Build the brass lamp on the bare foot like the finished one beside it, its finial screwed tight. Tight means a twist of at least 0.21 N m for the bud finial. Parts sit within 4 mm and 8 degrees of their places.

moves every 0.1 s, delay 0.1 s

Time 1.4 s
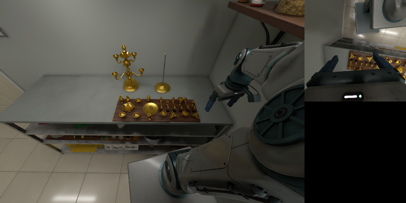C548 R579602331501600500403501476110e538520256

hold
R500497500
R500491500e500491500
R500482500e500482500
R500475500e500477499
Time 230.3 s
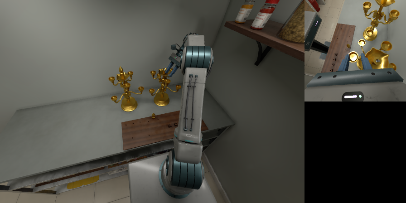C548 R527612407455583468442500581035e536548341

R495509476505468496500
R494511478505468496500
R494512480505469496500
R493513482506469497500
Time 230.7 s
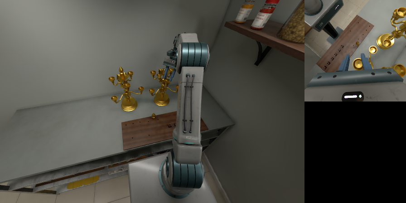C548 R525616398477588458412500547035e531544336

R493514483506469498515
R493515485507468499500
R493517486507468499500
R492517487507469500500
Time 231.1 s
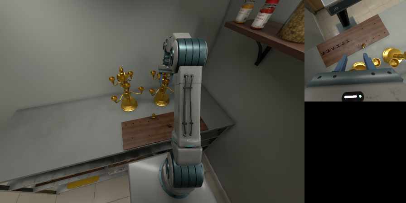C548 R522622391498592461400500504050e526539330

R492518488506469501500
R491519489506469502500
R491520490506468502500
R490521491506468503500
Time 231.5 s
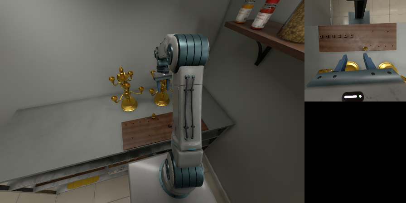C548 R519630386512595471408500460050e524534324

R490522492506469504500
R490523492505469505500
R490523492505469505500
R489523493504469505500
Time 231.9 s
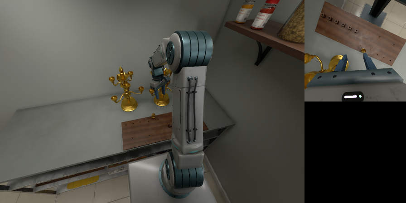C548 R515638383517597484431500427050e524533321

R489524493503469506500
R489525493502469506500
R490526493502469506500
R489527493502468507500
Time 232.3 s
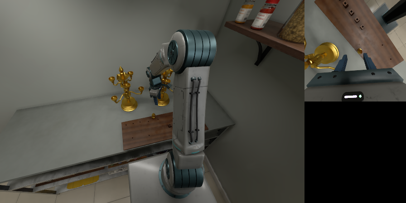C548 R510649380513599496475500403050e525532321

R489530492501468507500
R489534492500469507500
R489536493499471506500
R492534495499478505500
